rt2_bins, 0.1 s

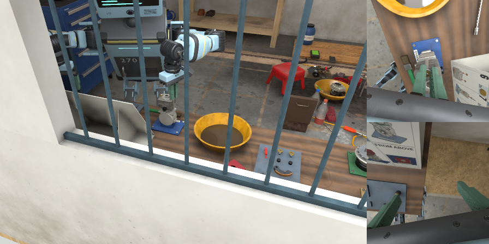R 496 -284 167, -1 -1 -100, 0 -100 1, 110. L 599 219 178, 0 0 -100, 71 -70 0, 9. Base. Camera 1686 266 846, -80 0 -60, 0 100 -1

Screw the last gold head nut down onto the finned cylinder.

0 128 128 128 128 128 128 0 128 127 128 128 128 94 255 128 128 128
